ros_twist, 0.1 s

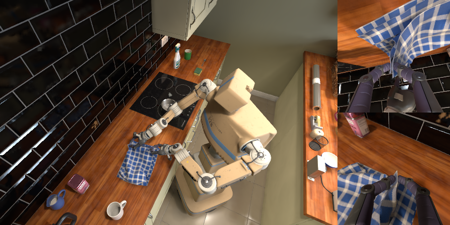R 624 -177 1021, 73 -14 -67, -19 -98 0, 0, tips 0 -4 145, 0 13 147. L 491 -104 1018, 55 -58 -60, 78 61 14, 0, tips 0 5 147, 0 -12 148. Camera 625 515 2165, -24 -60 -77, -94 34 3

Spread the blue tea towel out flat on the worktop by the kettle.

right_twist: {linear: {x: -0.025, y: -0.041, z: -0.074}, angular: {x: 0.05, y: 0.14, z: -0.18}}
right_gripper: {position: 0.000}
right_thumb: {thumb_x: 0.000, thumb_y: 0.000, thumb_z: 0.000}
right_index: {index_x: 0.000, index_y: 0.000, index_z: 0.000}
left_twist: {linear: {x: -0.027, y: -0.037, z: -0.072}, angular: {x: 0.20, y: 0.06, z: -0.06}}
left_gripper: {position: 0.000}
left_thumb: {thumb_x: 0.000, thumb_y: 0.000, thumb_z: 0.000}
left_index: {index_x: 0.000, index_y: 0.000, index_z: 0.000}
